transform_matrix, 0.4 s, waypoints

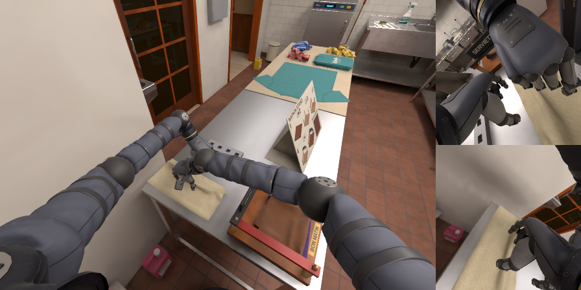R 480 244 83, 0 0 -100, 36 93 0, 47, tips 15 4 124, 15 89 126, 7 43 74, -10 40 66, -22 39 60. L 582 203 82, 0 -1 -100, 36 93 -1, 47, tips 15 -4 124, 15 -89 125, 6 -43 74, -10 -40 66, -22 -39 59. Base. Head 14 45. Camera 129 20 689, 69 17 -71, 24 -97 0
right matrix: -0.932 0.362 -0.001 0.480 0.362 0.932 0.003 0.244 0.002 0.003 -1.000 0.083; gripper: 0.047; thumb: 0.015 0.004 0.124; index: 0.015 0.089 0.126; middle: 0.007 0.043 0.074; ring: -0.010 0.040 0.066; little: -0.022 0.039 0.060
left matrix: -0.933 0.359 0.000 0.582 0.359 0.933 -0.008 0.203 -0.003 -0.007 -1.000 0.082; gripper: 0.047; thumb: 0.015 -0.004 0.124; index: 0.015 -0.089 0.125; middle: 0.006 -0.043 0.074; ring: -0.010 -0.040 0.066; little: -0.022 -0.039 0.059
base: 0.000 0.000 0.000
head: 0.244 0.784

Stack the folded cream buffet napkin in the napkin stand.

right matrix: -0.932 0.363 -0.001 0.481 0.363 0.932 0.003 0.243 0.002 0.003 -1.000 0.083; gripper: 0.046; thumb: 0.015 0.005 0.124; middle: 0.007 0.044 0.074; little: -0.021 0.039 0.060
left matrix: -0.933 0.359 0.000 0.581 0.359 0.933 -0.008 0.204 -0.003 -0.008 -1.000 0.082; gripper: 0.046; thumb: 0.015 -0.005 0.124; middle: 0.006 -0.043 0.075; little: -0.021 -0.039 0.059
base: 0.000 0.000 0.075
